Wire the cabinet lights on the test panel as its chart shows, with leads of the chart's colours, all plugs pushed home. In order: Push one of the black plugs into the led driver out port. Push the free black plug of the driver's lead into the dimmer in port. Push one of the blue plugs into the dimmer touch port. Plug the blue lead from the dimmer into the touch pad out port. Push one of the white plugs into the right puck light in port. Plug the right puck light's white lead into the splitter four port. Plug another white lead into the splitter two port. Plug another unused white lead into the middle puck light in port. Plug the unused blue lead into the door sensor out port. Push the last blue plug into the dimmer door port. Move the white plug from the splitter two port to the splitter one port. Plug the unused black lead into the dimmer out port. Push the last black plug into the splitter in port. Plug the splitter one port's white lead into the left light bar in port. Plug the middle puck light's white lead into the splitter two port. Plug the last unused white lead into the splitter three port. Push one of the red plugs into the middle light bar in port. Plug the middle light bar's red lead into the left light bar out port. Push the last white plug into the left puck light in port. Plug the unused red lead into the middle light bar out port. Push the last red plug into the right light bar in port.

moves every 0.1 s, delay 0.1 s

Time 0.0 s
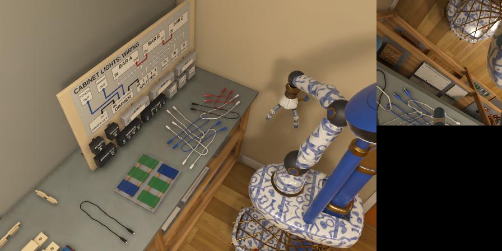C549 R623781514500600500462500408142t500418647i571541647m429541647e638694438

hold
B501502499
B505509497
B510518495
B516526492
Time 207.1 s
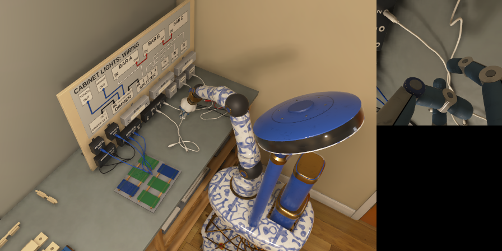C549 R494809553462589525575545451029t500529603i517510647m484510647e555715477

B500460500
B500465500
B500471499
B500478499
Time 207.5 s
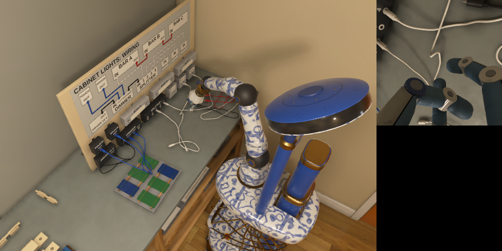C549 R503809567462589525575545451029t500529603i517510647m484510647e563715489

B500485500
B500492500
hold
hold
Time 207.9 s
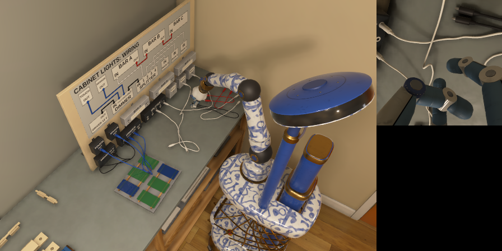C549 R507809571462589525575545451029t500529603i517510647m484510647e566715493

R497500499
R480501493501500502500
R461502487502500503500
R451504483503501504500
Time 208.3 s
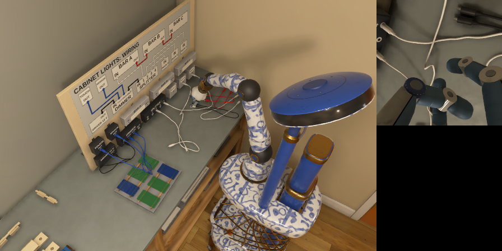C549 R501809570461588526574547452029t500529603i517510647m484510647e563716492

R450507484503501504500
R450510487502501504500
R451512491
R458514496501501502500
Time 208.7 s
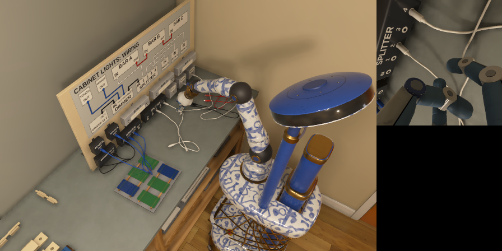C549 R480813564457586529571552452029t500529603i517510647m484510647e552721492

R466516501
R475516505
R481514507
R490508505
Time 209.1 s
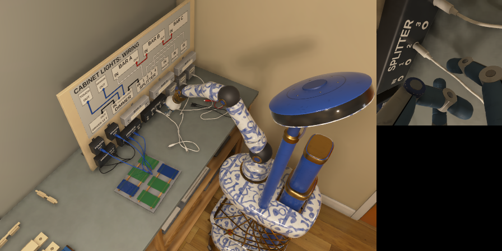C549 R467819564457585530570553452029t500529603i517510647m484510647e544726494

hold
hold
hold
hold
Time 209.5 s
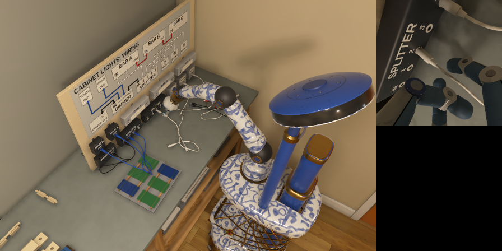C549 R464821565456585530570553452029t500529603i517510647m484510647e542728495

hold
R500499501
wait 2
R501500500
hold
R499502501
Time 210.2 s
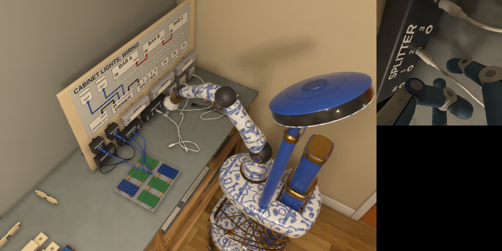C549 R464821566456585530570553452029t500529603i517510647m484510647e542728496

R496506503
R494509504
R494510503
R495509502
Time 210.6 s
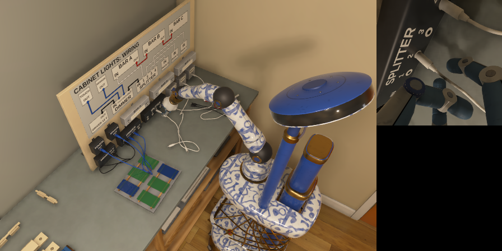C549 R462824567456585530570553452029t500529603i517510647m484510647e539731497

R495507503
R497505502
hold
hold
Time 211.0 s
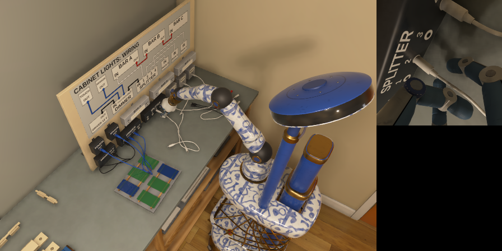C549 R461826568456585530570553452029t500529603i517510647m484510647e538732498

hold
hold
Ri487493496m513492495
Ri484491491m516490491
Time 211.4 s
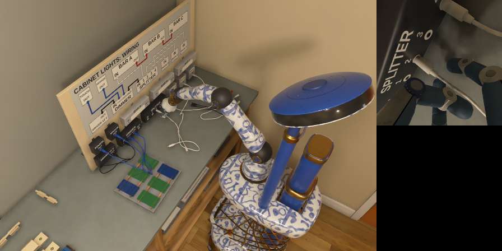C549 R461826568456585530570553452026t500529603i515509646m485509647e538732498

Ri484491491m516491491
Ri485491489m515491489
Ri486493490m515492489
Rm516492489
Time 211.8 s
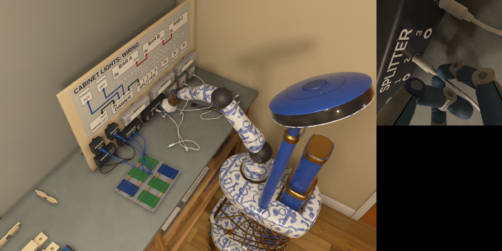C549 R461826567456585530570553452013t500529603i505502641m491503643e538732498

Rt500500499m516494489
Rt500499498
Ri487495491
Ri484495488
Ri483496488
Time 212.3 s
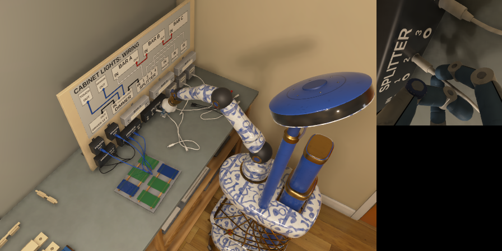C549 R461826567456585530570553452011t500528601i505501640m492502642e538732498

Ri483497488
Rt500501501i497502498m501500496
Rt500501502i507507500m493505499
Ri507506500m493505499
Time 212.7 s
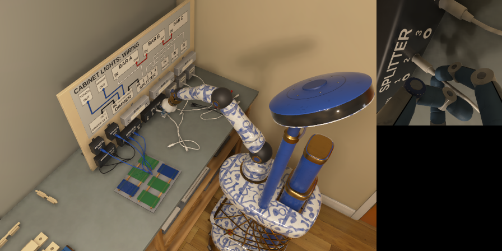C549 R461826568456585530570553452015t500528602i505503639m489504641e538732498

Ri512506504m490506502
Rt500500498i510505506m495504504
Rt500499498i506502505m500502504
Ri503502504
